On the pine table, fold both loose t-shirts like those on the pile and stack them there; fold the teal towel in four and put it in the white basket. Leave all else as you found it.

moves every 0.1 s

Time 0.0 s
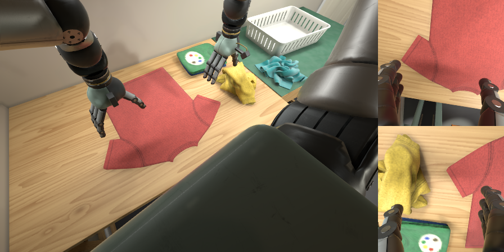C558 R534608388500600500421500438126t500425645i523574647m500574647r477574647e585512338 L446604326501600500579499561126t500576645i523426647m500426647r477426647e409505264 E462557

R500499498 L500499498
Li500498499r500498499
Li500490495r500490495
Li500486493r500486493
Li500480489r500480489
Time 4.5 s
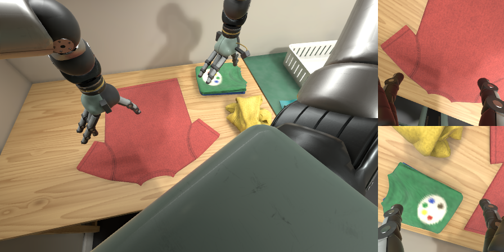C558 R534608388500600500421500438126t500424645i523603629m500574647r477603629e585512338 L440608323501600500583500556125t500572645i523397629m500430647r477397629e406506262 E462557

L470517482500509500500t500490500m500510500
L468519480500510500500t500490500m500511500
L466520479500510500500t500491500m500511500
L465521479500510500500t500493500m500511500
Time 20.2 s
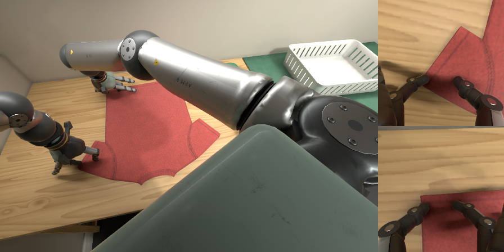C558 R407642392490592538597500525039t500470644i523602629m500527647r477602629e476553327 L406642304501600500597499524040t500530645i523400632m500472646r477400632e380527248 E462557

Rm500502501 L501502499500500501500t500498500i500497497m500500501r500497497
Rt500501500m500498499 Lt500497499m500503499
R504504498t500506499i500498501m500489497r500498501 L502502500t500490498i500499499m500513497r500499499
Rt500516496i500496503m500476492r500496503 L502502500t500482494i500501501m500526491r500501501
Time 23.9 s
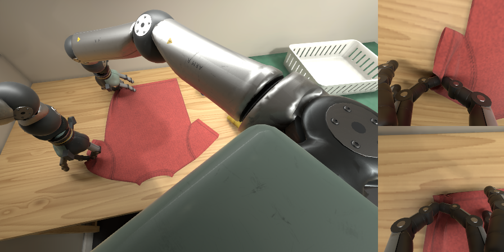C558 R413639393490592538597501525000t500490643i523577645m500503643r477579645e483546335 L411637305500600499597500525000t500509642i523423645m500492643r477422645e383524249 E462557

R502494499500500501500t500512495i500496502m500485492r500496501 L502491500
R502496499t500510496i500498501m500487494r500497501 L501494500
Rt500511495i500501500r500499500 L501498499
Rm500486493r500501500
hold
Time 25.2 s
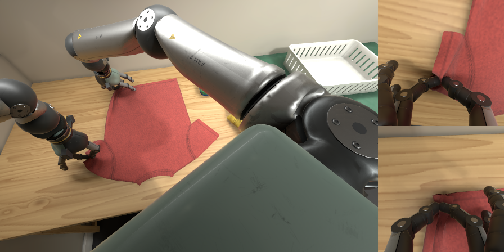C558 R413638393489592538597501525000t500490644i523577645m500503644r477578646e485545336 L411635305500600499597500525000t500509642i523423645m500492643r477422645e383523249 E462557

R502498499r500501499 L502497500
R503496500r500500499 L503494500500500501500
R504494500 L504492500
R505494500500500499500 L505491500
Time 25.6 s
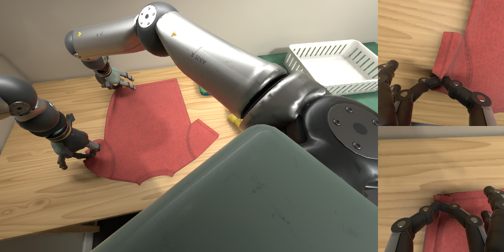C558 R414636393489592538597501525000t500490644i523577645m500503644r477578645e486543337 L412633305499600499597501525000t500509642i523423645m500492643r477422645e383522249 E462557

R505494500 L505490501
R505494499 L505491501
R504495500 L504493500
hold
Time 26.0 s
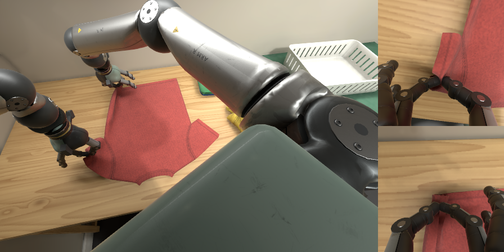C558 R415634394490592538597501525000t500490644i523577645m500503644r477578645e487542338 L414629306499600499597501525000t500509642i523423645m500492643r477422645e384520249 E462557

hold
R501499498
hold
hold
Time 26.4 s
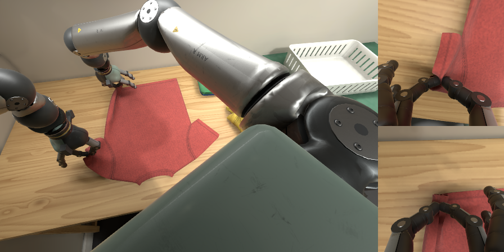C558 R415634393490592538597500525000t500490644i523577645m500503644r477578645e487542338 L414629306500600499597501525000t500509642i523423645m500492643r477422645e384520249 E462557

hold
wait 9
R502497499501500499500 L505494501501500500500
R502494499 L510489502
R502492498 L511486503
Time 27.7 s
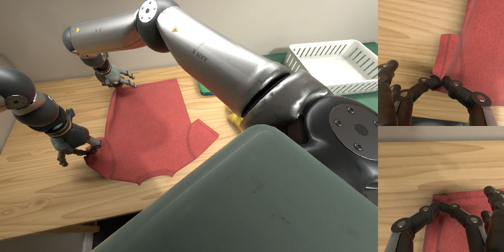C558 R415633393491592538597499525000t500490644i523577645m500503644r477578645e487541337 L416627306500600500597500525000t500509642i523423645m500492643r477422645e385519249 E462557

R502493498 L511486503
R502494499 L512486503
R502494499 L513487503500501500500
R503494499 L513489504
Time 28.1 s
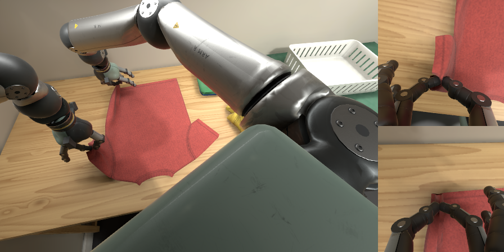C558 R415631393491592538597499525000t500490644i523577645m500503644r477578645e487539338 L421622308499600500597500525000t500509642i523423645m500492643r477422645e387516250 E462557

R503495499 L514491504
R504495499 L517491504
R506496500 L519492504
R509496501 L520493505
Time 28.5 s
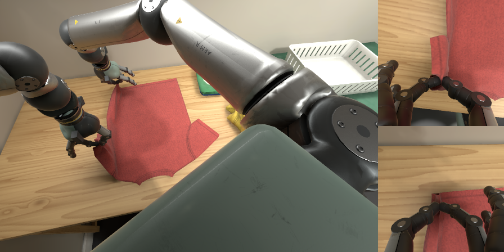C558 R416629393491592538597499525000t500490644i523577645m500503644r477578645e489537339 L426618310499600500597501524000t500509642i523423645m500492643r477422645e391514254 E462557

R510497502 L521494505
R510497502 L523495504
R511497502 L523496505
R511498501 L523499505501500500500
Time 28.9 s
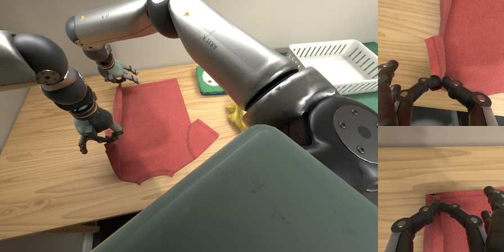C558 R421628394491592538597499525000t500490644i523577645m500503644r477578645e493535342 L437616312499600500597501524000t500509642i523423645m500492643r477422645e396513258 E462557

R510500501 L523501505e514500512
R509502501 L524503505
R509503501 L522505505
R509504501 L522507505
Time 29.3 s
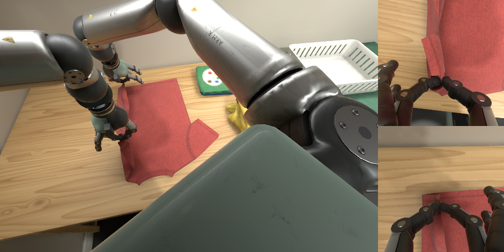C558 R425629395491592538597500525000t500490644i523577645m500503644r477578645e496535344 L447618315499600500597501524000t500509642i523423645m500492643r477422645e402514264 E462557

R509504501 L521508505
R509504501 L519509504
R507504500 L517510503
R507504500 L516511503
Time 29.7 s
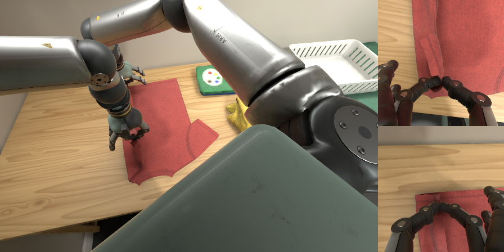C558 R428631396491592538597499525000t500490644i523577645m500503644r477578645e499535346 L455622317499600500597501524000t500509642i523423645m500492643r477422645e408517269 E462557

R506505501 L515513503
R506506500 L514514503
R505506500 L513514502
R505504500 L511514501
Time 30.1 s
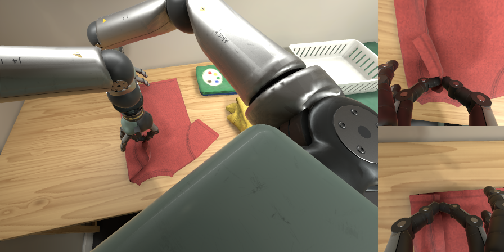C558 R430634397491592538597500525000t500490644i523577645m500503644r477578645e501536347 L461628319499600500597501524000t500509642i523423645m500492643r477422645e413522274 E462557

R505504500 L509513501
R504504500 L509513500
R503503500 L508513499
R503503500 L507513499
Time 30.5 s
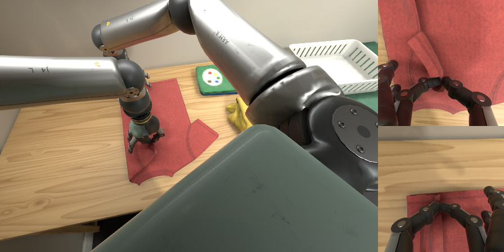C558 R432636397491592538597499525000t500490644i523577645m500503644r477578645e502537348 L465633319499600500597501524000t500509642i523423645m500492643r477422645e416526277 E462557

R502503500 L506512499
R501502500 L504507499
Re498507500
hold
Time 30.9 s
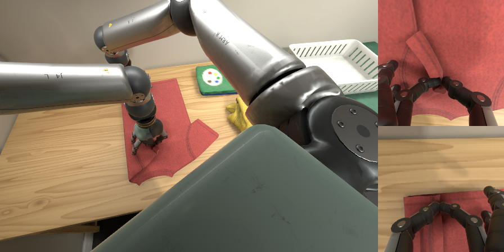C558 R433638398491592538597499525000t500490644i523577645m500503644r477578645e503538348 L467638319499600500597501524000t500509642i523423645m500492643r477422645e418529278 E462557

hold
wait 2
R500498499
R499498499 L499499498
hold
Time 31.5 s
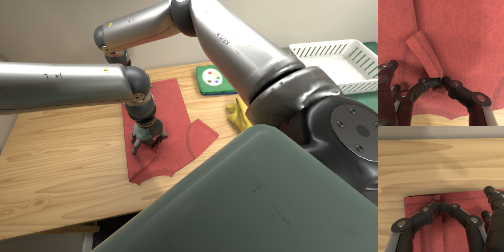C558 R432637398491592538597500525000t500490644i523577645m500503644r477578645e503539348 L467638319499600500597500524000t500509642i523423645m500492643r477422645e418529278 E462557

hold
hold
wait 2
R504499499
R508500500e507505504
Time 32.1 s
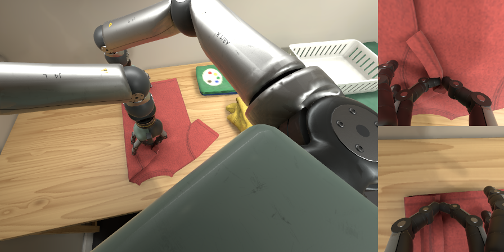C558 R433637398491592538597499525000t500490644i523577645m500503644r477578645e503539348 L467638319499600500597500524000t500509642i523423645m500492643r477422645e418529278 E462557

R510500501499500500500e508507505
R510501501e507506504
Re502506502
R502499499
